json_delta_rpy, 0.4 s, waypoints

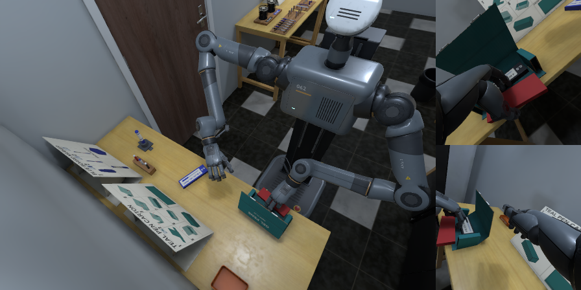R 458 -216 170, 12 37 -92, 75 58 33, 0, tips 67 95 80, 27 81 105, 6 85 111, -16 79 105. L 391 15 26, 10 -7 -99, -98 15 -11, 56, tips 17 -10 124, 27 -83 125, 6 -83 125, -13 -40 66. Base. Camera 784 109 1021, -41 -41 -81, -59 80 -10

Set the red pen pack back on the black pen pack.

{"right": {"position": {"x": 0.1, "y": 0.1, "z": 0.0}, "index": {"index_x": -0.1, "index_y": -0.4, "index_z": -0.3}, "middle": {"middle_x": 0.0, "middle_y": 0.4, "middle_z": 0.3}, "ring": {"ring_x": 0.1, "ring_y": 0.1, "ring_z": 0.0}}, "left": {"position": {"x": 0.1, "y": -0.1, "z": -7.1}, "rotation": {"roll": -0.1, "pitch": -0.1, "yaw": 0.0}, "thumb": {"thumb_x": 0.0, "thumb_y": -0.1, "thumb_z": 0.2}, "index": {"index_x": -0.1, "index_y": -0.3, "index_z": 0.3}, "middle": {"middle_x": 0.0, "middle_y": -1.0, "middle_z": 0.0}, "ring": {"ring_x": 0.0, "ring_y": 0.0, "ring_z": 1.0}}}
